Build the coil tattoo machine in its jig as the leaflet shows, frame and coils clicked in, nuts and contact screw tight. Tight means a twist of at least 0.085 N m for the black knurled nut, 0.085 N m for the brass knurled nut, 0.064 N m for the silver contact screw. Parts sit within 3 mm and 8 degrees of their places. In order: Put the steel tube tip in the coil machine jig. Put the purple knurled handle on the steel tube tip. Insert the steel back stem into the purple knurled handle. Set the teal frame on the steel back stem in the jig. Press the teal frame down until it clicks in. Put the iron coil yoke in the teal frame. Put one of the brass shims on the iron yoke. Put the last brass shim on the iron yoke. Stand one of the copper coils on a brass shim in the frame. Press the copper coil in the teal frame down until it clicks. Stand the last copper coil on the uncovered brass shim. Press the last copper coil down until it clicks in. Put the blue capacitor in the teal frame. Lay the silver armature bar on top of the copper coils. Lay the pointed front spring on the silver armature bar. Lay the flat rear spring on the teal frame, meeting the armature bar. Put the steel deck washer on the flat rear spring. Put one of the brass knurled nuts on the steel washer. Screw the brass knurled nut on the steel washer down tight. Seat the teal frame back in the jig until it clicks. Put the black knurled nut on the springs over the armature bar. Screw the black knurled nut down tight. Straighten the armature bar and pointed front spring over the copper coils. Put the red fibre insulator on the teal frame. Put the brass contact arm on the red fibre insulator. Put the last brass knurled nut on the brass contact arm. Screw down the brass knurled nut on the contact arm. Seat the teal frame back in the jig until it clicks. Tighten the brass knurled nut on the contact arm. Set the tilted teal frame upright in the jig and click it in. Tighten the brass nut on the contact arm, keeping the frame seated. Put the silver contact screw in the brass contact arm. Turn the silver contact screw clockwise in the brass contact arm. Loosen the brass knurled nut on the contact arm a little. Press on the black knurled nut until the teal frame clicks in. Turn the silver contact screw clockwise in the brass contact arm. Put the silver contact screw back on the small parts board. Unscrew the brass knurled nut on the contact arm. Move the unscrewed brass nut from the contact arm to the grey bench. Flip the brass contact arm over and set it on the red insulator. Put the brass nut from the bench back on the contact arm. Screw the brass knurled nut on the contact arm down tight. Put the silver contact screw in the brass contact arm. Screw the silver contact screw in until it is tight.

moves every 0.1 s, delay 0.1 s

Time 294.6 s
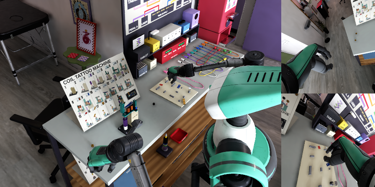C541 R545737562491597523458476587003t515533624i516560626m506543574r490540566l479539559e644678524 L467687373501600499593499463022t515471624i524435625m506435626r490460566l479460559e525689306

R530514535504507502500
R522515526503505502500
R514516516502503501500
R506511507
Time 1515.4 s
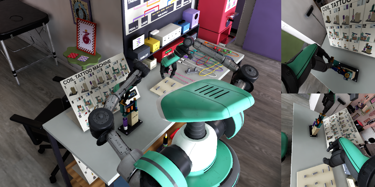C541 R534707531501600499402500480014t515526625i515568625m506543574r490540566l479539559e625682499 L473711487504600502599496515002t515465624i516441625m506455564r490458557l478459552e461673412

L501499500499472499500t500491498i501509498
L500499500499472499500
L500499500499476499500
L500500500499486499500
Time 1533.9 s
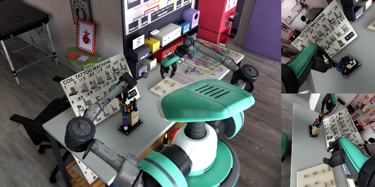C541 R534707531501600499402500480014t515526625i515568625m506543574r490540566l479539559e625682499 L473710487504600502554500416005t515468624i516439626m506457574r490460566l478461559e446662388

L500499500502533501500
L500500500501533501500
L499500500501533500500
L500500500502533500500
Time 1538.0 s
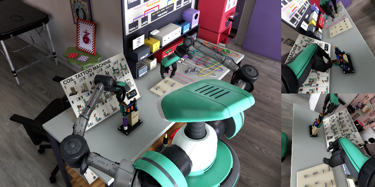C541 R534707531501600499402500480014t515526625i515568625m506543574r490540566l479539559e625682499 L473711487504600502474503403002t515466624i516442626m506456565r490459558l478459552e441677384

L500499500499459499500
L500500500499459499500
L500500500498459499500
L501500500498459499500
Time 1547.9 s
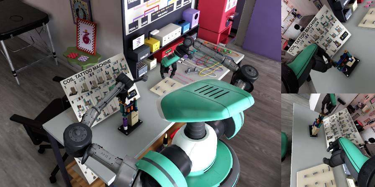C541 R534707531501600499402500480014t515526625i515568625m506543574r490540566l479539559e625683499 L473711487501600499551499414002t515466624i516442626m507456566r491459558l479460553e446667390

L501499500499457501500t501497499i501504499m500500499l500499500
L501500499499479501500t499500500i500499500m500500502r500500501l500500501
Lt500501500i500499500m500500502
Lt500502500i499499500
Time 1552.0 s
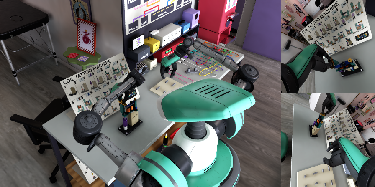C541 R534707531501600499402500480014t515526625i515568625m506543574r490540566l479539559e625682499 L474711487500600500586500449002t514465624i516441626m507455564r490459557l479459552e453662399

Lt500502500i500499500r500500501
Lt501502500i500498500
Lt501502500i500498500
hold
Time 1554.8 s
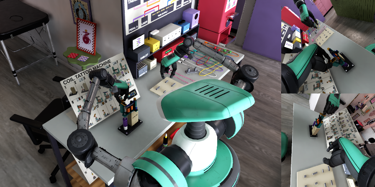C541 R534707531501600499402500480014t515526625i515568625m506543574r490540566l479539559e625683499 L474711487500600500421500439003t515466625i516440626m507456574r490460566l478461559e445683395

L500500500499475500500m500500497e491491482
L499499500499455500500i501509498m500500497r500500497l501500497
L499499499500446500500m500500497r500500497
L499499499501445500500m500500497l500500498
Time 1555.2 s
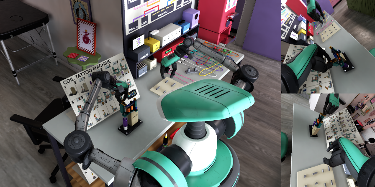C541 R534707531501600499402500480014t515526625i515568625m506543574r490540566l479539559e625683499 L474711487500600498443499418002t515466624i516442626m507456571r491460563l479461556e443680389

L500500500501445500500m500500497r499500497l500500498e502470491
L500500500500444500500
L500500500500443500500m500500497r500499497l500499498
L500501500500441500500e521476527
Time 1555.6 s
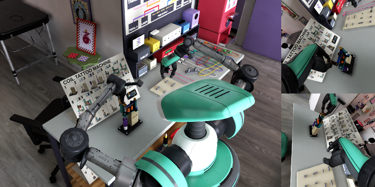C541 R534707531501600499402500480014t515526625i515568625m506543574r490540566l479539559e625682499 L474711487501600499515499401002t515466624i516442626m507456567r490460559l479460554e443669385

L500500499499441501500m500500497r500499498l500499498
L500500499499442501500t500494498i501508497e532483539
L500500499499459501500t500498499i500503499m500500499l501500500
L501500499499480501500t499500500i500499500m500500502r500500501l500500501
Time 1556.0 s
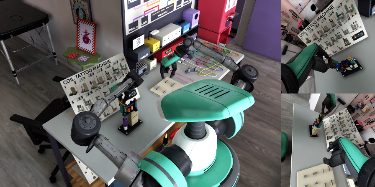C541 R534707532501600499402500480014t515526625i515568625m506543574r490540566l479539559e625682499 L473711487500600500586500450002t515466624i516442626m507456564r490459557l479459551e455660400

L501500498499495500500t501501500i500498500m500500502
L500500498t501502500i500498500
Lt501503500i500498500
Li499498500
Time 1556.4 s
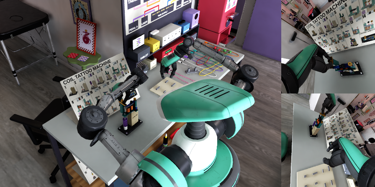C541 R534707531501600499402500480014t515526625i515568625m506543574r490540566l479539559e625682499 L474711487500600500591500458005t515467624i516439626m507456566r490459558l478459552e456660401

Lt500501500
L500500500500502500500t500499500i500497499m500500502r500500502l500500501
L500500500500518500500t500500501i500498499m500502504r500500504l501502503
L500500500500540500500i500499500m500501504r500501503l501502503e477507472
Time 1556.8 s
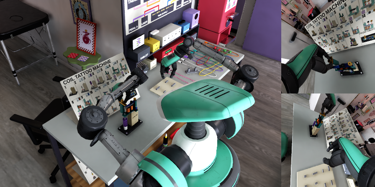C541 R534707531501600499402500480014t515526625i515568625m506543574r490540566l479539559e625683499 L474711487500600499589500455008t515469624i515437625m507456567r490459559l478459553e454660399

L499499499500555500500m500501504r500500502l501502503
L499498498501559499500r500500502l500500502e473519465
L499499499501558499500m499500502r500500502l500500502
L500499500501558499500m499500502r500500502l500500502
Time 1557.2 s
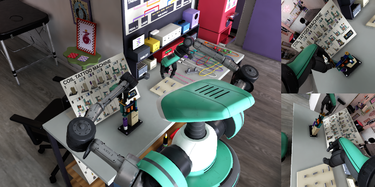C541 R534707531501600499402500480014t515526625i515568625m506543574r490540566l479539559e625683499 L474711487500600499537499407008t515469625i515436626m507457572r490460563l479461557e444667387

L500499501501556499500r500500502
L500499501501555499500m500499502r500500502l500500502e496527502
L499500500501555499500
L499500500501557499500
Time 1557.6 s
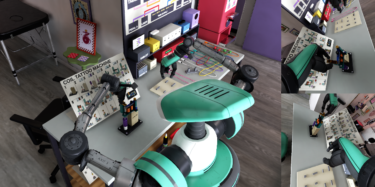C541 R534707531501600499402500480014t515526625i515568625m506543574r490540566l479539559e625683499 L474711487500600499470499405008t515469625i515436626m506457573r491460565l479462559e442675385

L501500500501547499500
L501500501500526499500
L501499500500508500500
hold
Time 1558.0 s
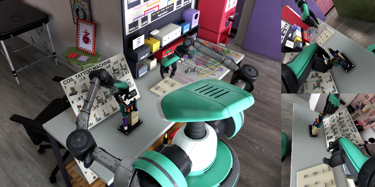C541 R534707532501600499402500480014t515526625i515568625m506543574r490540566l479539559e625682499 L474711487501600499420500439008t515469625i515436626m506457574r490460565l479461559e446682395

hold
Lt500496500i500505500
Lt500494500i501507500
Lt500494500i501507500
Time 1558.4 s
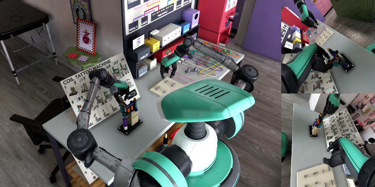C541 R534707531501600499402500480014t515526625i515568625m506543574r490540566l479539559e625682499 L474711487500600500420500439007t515469625i515437626m506457574r490460565l479461559e445682395

L500500500t500499500i501506500
Lt500495498i501506498
Lt500490496i501510496m500500497r500500497l501499498
L499500500500496500500
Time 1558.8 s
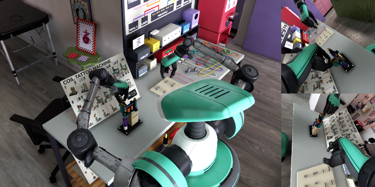C541 R534707531501600499402500480014t515526625i515568625m506543574r490540566l479539559e625682499 L474711487500600500421500439003t515467625i516441627m506456574r490460565l479461559e445682395

L499500500499477500500t501489497i502510497m500500497l501500497e492490484
L499500500499456500500i502510497m500500497r500500497l500500497
L500499499500446500500m500500497
L501499499501446500500m500500497r499500497l500500498
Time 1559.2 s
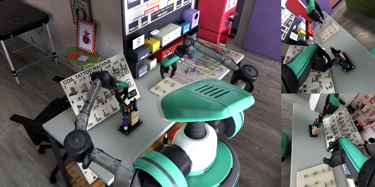C541 R534707532501600499402500480014t515526625i515568625m506543574r490540566l479539559e625682499 L473711487500600498442499419002t515465624i517442626m506456571r491460562l479461556e443679389

L501500500500446500500m500500497r499500497l500499498
L500500500500444500500e509467502
L501500500500443500500i501511496m500500497r500499498l500499498
L501500500500441501500
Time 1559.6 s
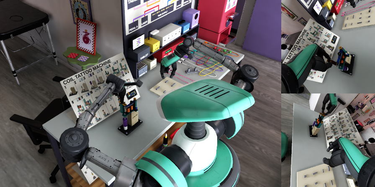C541 R534707531501600499402500480014t515526625i515568625m506543574r490540566l479539559e625682499 L474711487501600499513499401001t514465624i516442626m506456567r490460559l479460554e443668385

L501500500499441501500t503490497m500500497r500499498l500499498
L500500500499441501500t503491498i501510497r500499499e532482538
L501500499499457501500t501496499i501504499m500500499l500500499
L501500499500478501500t499500500i500499500m500500502r500501501l500501501
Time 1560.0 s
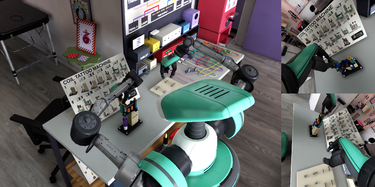C541 R534707531501600499402500480014t515526625i515568625m506543574r490540566l479539559e625682499 L473711487501600500586500449002t515466625i516442626m506456564r490459557l478459551e455658399

Lt499501500i500499500m500500502r500501501
Lt500502500i500499500
Lt501502500i500498500
Lt501504500i500496500
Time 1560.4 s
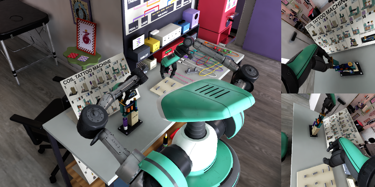C541 R534707531501600499402500480014t515526625i515568625m506543574r490540566l479539559e625682499 L473711487500600500591500458004t514467625i516439626m506456565r490459558l478460552e456658400

Lt500503500
Lt500502500m500500502r500500502l501500502
Lm500501505l501501504
L500500500500501500500i499501499r500499504l501501503
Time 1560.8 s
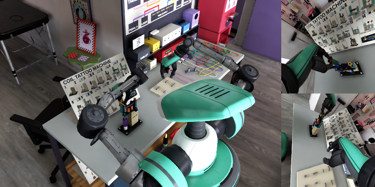C541 R534707531501600499402500480014t515526625i515568625m506543574r490540566l479539559e625682499 L474711487500600500591500458009t514470625i516436626m506456567r490459559l478460553e456658401

L500500500499516500500m500500505r500500504
L500499500499538500500t501500500r500500502l500500502
L499499499500554499500r500500502e470513463
L499499499501559499500m500500502r500500502l500500502
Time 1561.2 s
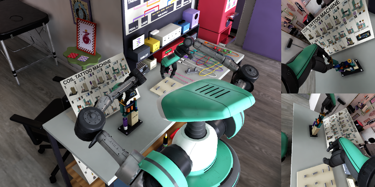C541 R534707532500600499402500480014t515526625i515568625m506543574r490540566l479539559e625682499 L474711487500600499578499438009t515470625i515437625m507457572r490459562l479461556e452660396

L499499499501559499500l500500502
L499499500501558500500r500500502
L499499500501556500500e489527491
L500499501501555499500l501500501
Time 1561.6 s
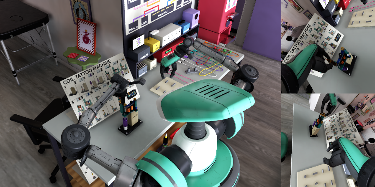C541 R534707531501600499402500480014t515526625i515568625m506543574r490540566l479539559e625682499 L474711487500600498509498400009t515470625i515437625m507457574r490459565l478461559e443669385

L499499500501555499500
L500500500500557499500r500501501
L500500500500548499500
L501500501500528498500e510506519
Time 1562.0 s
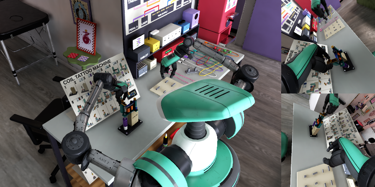C541 R534707531501600499402500480014t515526625i515568625m506543574r490540566l479539559e625682499 L473711487499600499430499428009t515470625i515437625m507457574r490460566l479461560e445681393

hold
L500499499500501500500
Lt500494500i501505500
hold
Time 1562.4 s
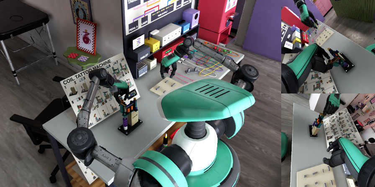C541 R534707531501600499402500480014t515526625i515568625m506543574r490540566l479539559e625682499 L474711487500600499420500440009t515470625i515437625m507457574r490460566l479461560e446681395

L500500500t500494500i501505500
Lt500498500i500501500
Lt500494498i500505498m500500499r500500499l500500499
Lt501490496i501509497m500500497r500500497l500500497
L500500500500490500500i501508497
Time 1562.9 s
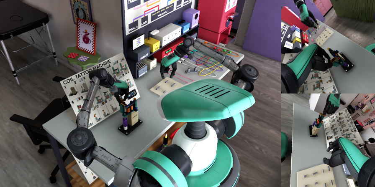C541 R534707531501600499402500480014t515526625i515568625m506543574r490540566l479539559e625682499 L474711487500600499420500439003t515466625i516440626m507457574r490460566l479461560e445681394

L500500500500468500500i501509497m500500497r500500497l501500497
L500499500500451500500i501508498m500500497r500500497l501499497
L500499500500445500500m500500497r500500497e492472473
L500499500500446500500m500500497r500500497l500500498
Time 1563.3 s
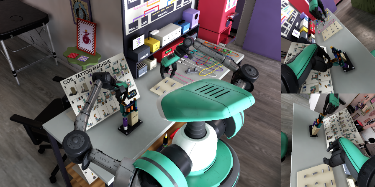C541 R534707531501600499402500480014t515526625i515568625m506543574r490540566l479539559e625682499 L474711487500600499456499410002t515465624i516441625m507456569r490460562l479460555e442675386

L500500500500446500500t500491498m500500497r500500497l500500498
L501500500500446500500
L501500500500444500500m500500497r500499498l500499498
L500500500500442500500e524474528
